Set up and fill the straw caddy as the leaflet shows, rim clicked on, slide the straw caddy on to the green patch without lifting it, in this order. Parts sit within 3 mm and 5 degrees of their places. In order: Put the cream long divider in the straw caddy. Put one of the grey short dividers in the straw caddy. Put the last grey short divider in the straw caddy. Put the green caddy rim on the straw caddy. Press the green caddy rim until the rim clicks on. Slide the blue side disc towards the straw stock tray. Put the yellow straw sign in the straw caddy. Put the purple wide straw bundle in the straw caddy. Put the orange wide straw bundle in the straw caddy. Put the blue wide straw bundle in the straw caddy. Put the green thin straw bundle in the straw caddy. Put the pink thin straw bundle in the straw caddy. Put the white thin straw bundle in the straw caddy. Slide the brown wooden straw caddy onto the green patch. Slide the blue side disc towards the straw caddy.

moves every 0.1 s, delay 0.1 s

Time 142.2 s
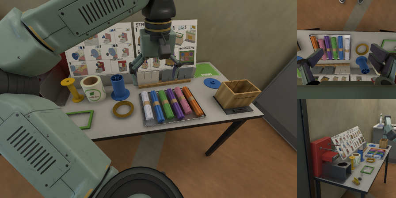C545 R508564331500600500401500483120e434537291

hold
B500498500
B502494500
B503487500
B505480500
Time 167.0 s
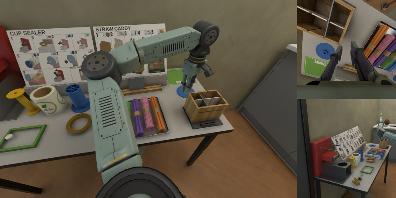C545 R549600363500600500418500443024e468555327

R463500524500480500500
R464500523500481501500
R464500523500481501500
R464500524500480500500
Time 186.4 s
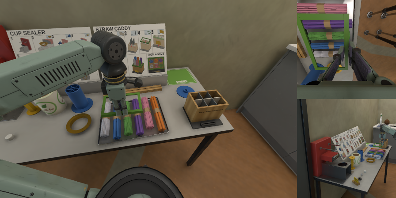C545 R478597325498600496516497401011e417545259

R556500510500500500500e516504558
R555500510e522499554
R556500510e526503555
R556500510e531502553
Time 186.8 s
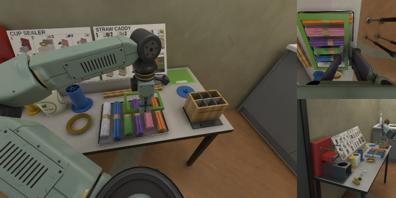C545 R501597329498600496516496401011e424545282

R556500509e535504552
R555500509e538505549
R555500509500500499500e542501543
R555500510
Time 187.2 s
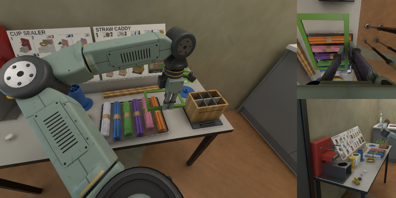C545 R525597333498600496516496401011e439547304

R555500510500500500500e547501536
R555499510e549509536
R556500510
R556500510500500499500
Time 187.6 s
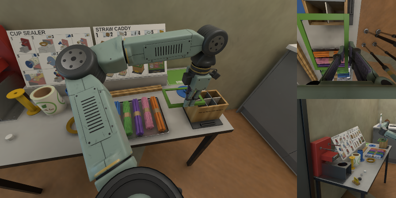C545 R547597337497600495516495401011e459547320

R555500510
R554501510
R549502509500500500500
R538505507
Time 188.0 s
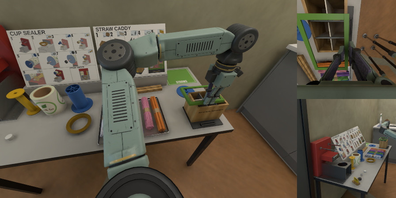C545 R570597341497600494516494401011e481547328

R524509505
R511508503
hold
hold
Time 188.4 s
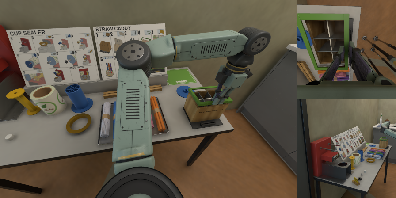C545 R579600342497600494516494402011e492548330

hold
hold
R500502500501501500500
R500505500
R500507500
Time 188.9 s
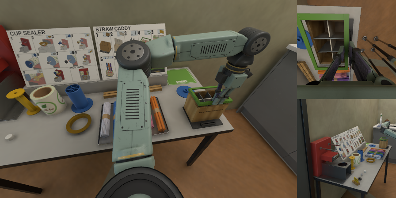C545 R579600342497600494516495401011e492549330

R500506500
R499504499501500500500
R498503497502500500500
R498504497503500499500
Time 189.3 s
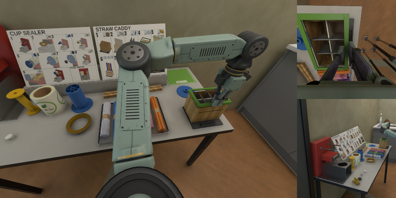C545 R579603342497600495515496401011e492549331

R499505498503500498500
R499504499503500498500
R500503500502500499500
R500503501
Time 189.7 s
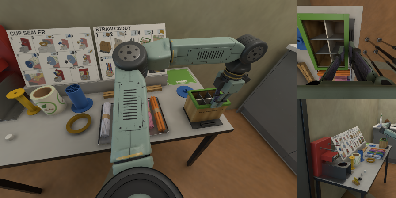C545 R579605341500600500515500401011e489549330

R500504501
hold
hold
R500500500
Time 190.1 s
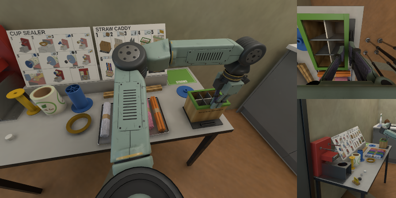C545 R579606341500600500515500401011e489550331

hold
R500500500501500500510
hold
hold
hold
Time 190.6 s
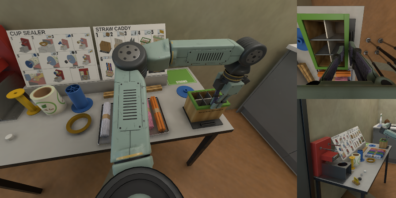C545 R579606341500600501515501401016e489549331

hold
hold
R500493501
R500486502499500500540
R499488507499500500540
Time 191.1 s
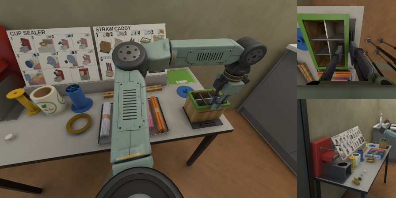C545 R579605342500600501515501401021e489549330

R498496513500500500540
R497502517500500500540
R497503516500500500540
R497503516500500500540
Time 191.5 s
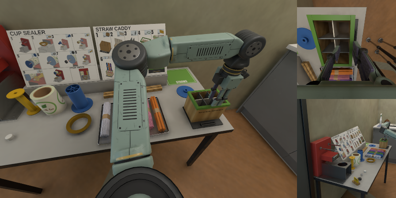C545 R578602346500600500515500401040e489549330

R497503516500499500540
R497504515500499500535
R498503513
R499502508
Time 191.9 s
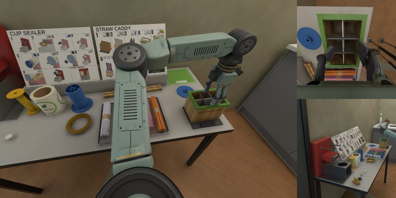C545 R577603353500600500516500401076e490550331

hold
hold
hold
R500505500
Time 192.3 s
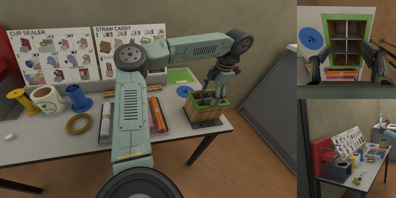C545 R576604355500600500516500401093e490551331

R501510500500501499500
R501512500
R500511500
R500513500
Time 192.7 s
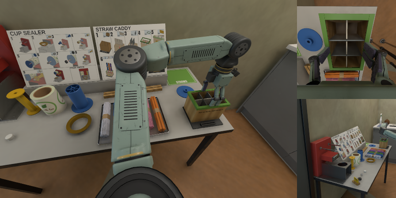C545 R577607355501600500516500401093e489552332

R500516500
R500515500500500501497
hold
hold
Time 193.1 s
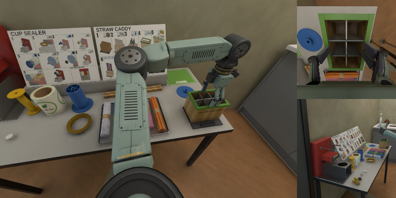C545 R577607355500600501516501401094e490553332

hold
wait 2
R499507501499500500510
R499498502499500500490
R498485505500500500490
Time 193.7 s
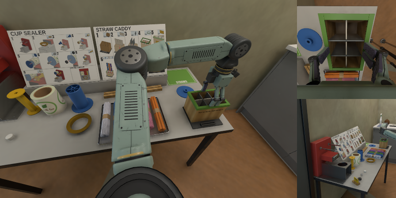C545 R577607355500600500516500401096e490553332

R497472512501500500460
R493478528500500500460
R490490544500500500460
R487498553500500500462
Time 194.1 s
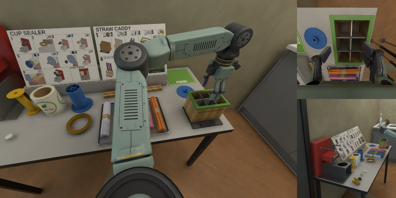C545 R575599360500600500515500401082e491550331

R488499552
R487500553
R487503554
R489510548
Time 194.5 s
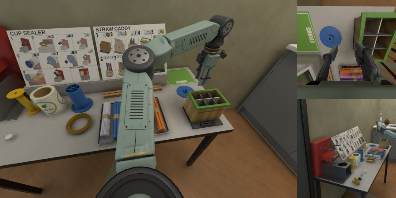C545 R570599382500600499515499401046e496553332

R491518541
R494527529
R496533517
R498535507
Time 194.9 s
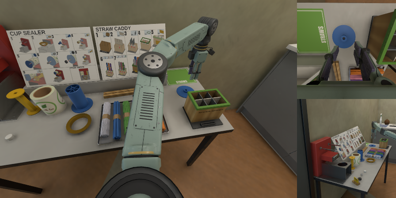C545 R566605399500600499515499401044e505559334

R500534502
R500534501
R500534500
R500530500
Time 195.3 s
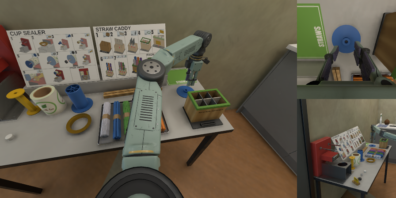C545 R566619401500600500515500401044e503566336

R500524500
R500513500
hold
hold
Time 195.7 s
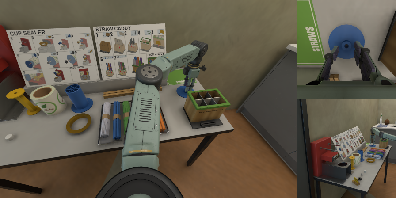C545 R566629401500600500515500401044e502570336

hold
R500506500500499500500
R501512500
R501515500
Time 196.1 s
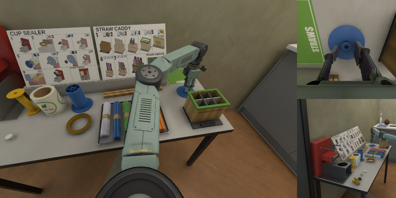C545 R566631401500600500516500401044e502570336

R500512500
R500507500
R500503501
hold
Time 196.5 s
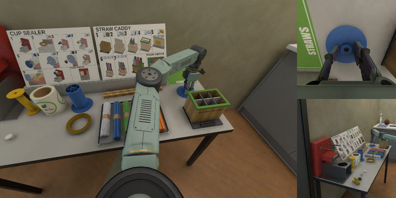C545 R566635401500600500516500401044e502573337

R500500500500500500484
hold
hold
hold
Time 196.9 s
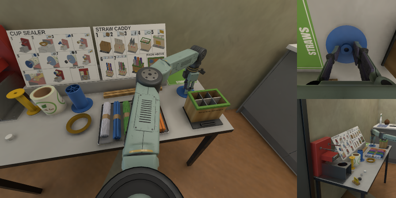C545 R566635401500600500516500401035e502573337

hold
R500500500500500500496
hold
hold
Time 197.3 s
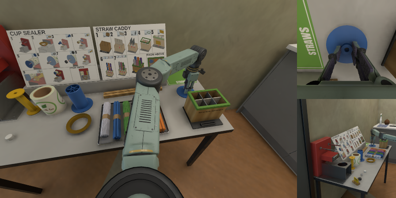C545 R566635401500600500516500401030e502573337

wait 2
R493493498
R484488494
R469489489
R457496484
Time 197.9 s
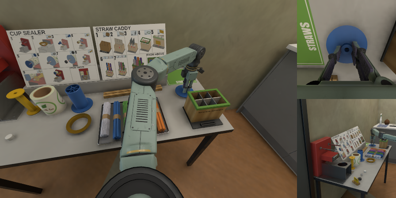C545 R562632399500600501516501401030e498571337

R451499482
R450500481
R453501481
R459503484
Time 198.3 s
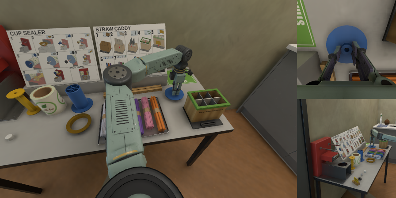C545 R542632392500600501516501401030e476568333

R474507490
R489510496
R497509499
hold
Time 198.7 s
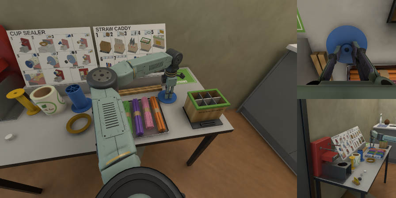C545 R533635388500600500516500401030e464569329

hold
R500500500500500500512
hold
hold
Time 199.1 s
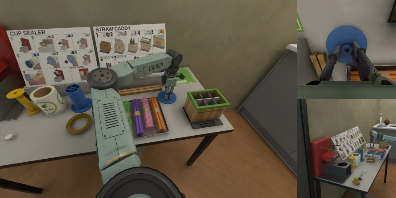C545 R533635388500600500516500401033e464569329

hold
hold
hold
R500487500
R498473499500500500482
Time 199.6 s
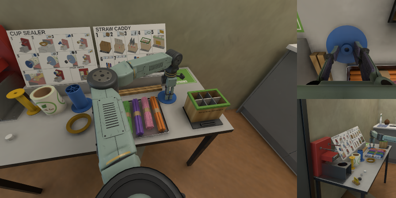C545 R533635388500600500516500401042e464569329

R486462495500498500500
R471465489500495500500
R456474485500493500500
R449487482499492500500
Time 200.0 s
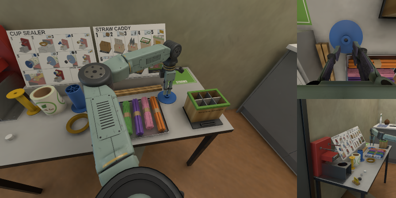C545 R527622386500600500519500402030e459562326

R445496480499491500500
R445499480499491500500
R445500480499491501500
R445501480499491501500
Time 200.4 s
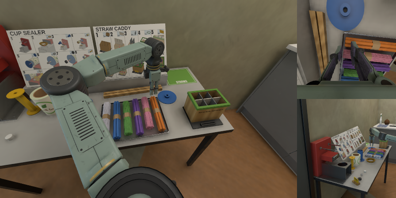C545 R505618378500600500531500405024e442559313

R445501480500491500500
R444500480500491500500
R444500480499491500500
R446500481499491500500
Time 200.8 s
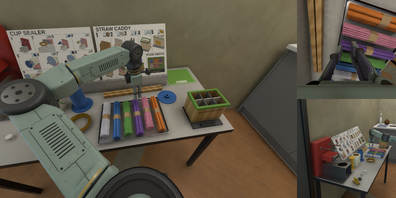C545 R482619370500600501543501410024e428559297

R446500481499491500500
R445500480499491500500
R444500480500491500500
R446500481500492501500
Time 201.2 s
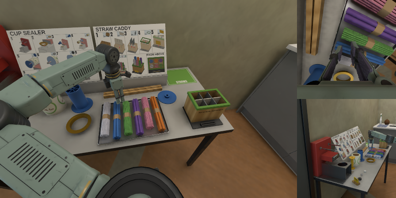C545 R459619362501600500555500416024e418559281

R445500480500491501500
R446500480499491500500
R444500480499491500500
R445500480500491501500
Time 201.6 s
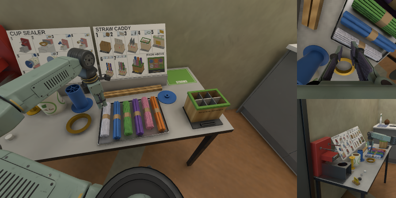C545 R437619354501600500565500424024e413560266

R446500481500491501500
R446500481500491501500
R446500480500492500500
R446500480500492500500
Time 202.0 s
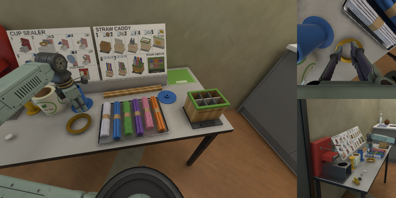C545 R414618346500600500574500433024e411561255

R444500479500491500500
R446501481500491501500
R446501481500491501500
R445500480500491501500
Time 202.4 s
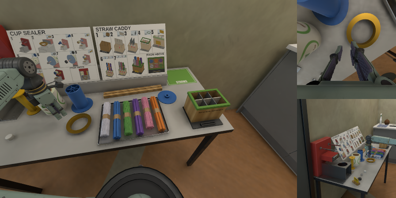C545 R391619337501600500582500442024e411563249

R446500480500491501500
R445500480500491501500
R447500482500492501500
R448500482499492501500
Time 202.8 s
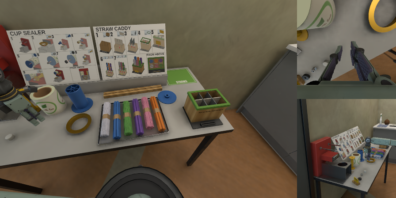C545 R368619329501600500589500454024e410564249

R457500485499493501500
R471500490500495501500
R485500495
hold
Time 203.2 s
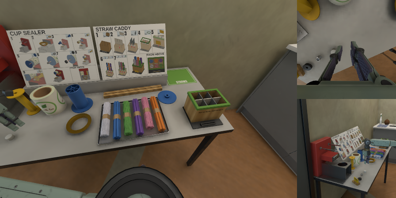C545 R350619322501600500593499463024e410566256

hold
hold
hold
B500503500
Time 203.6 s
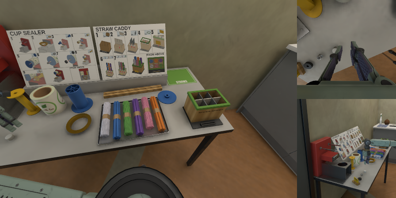C545 R349619322500600500593500463024e410566256

B500508500
B500513500
B500518500
B501523500
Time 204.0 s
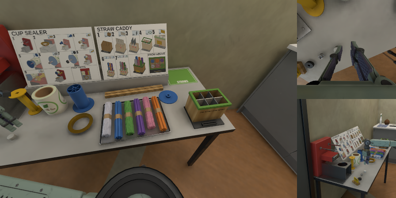C545 R349619322500600500593500463024e410566256

B501528500
B501532500
B500536499
B500538499
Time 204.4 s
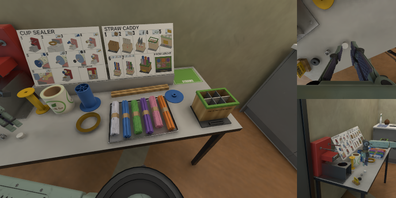C545 R349619322500600500593500463024e410566256

B501541500
B501543500
B501545500
B501545500
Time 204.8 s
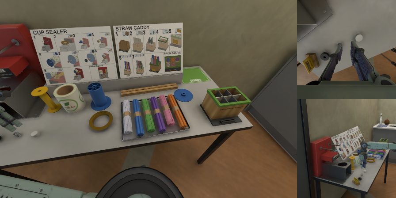C545 R349619322500600500593500463024e410566256

B501544500
B500544499
B500543499
B501541500
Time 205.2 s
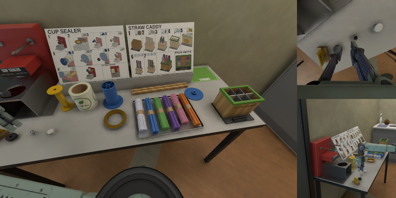C545 R349619322500600500593500463024e410566256

B501537500
B501534500
B500530500
B500526500
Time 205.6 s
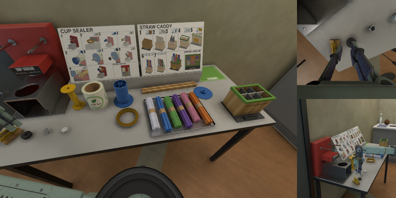C545 R349619322500600500593500463024e411566256

B500521500
B501516500
B501511500
hold
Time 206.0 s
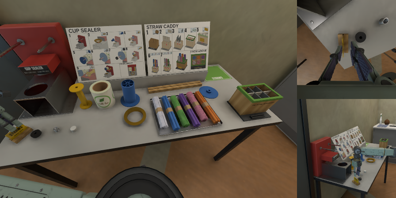C545 R349619322500600500593500463024e411566256

hold
hold
hold
hold
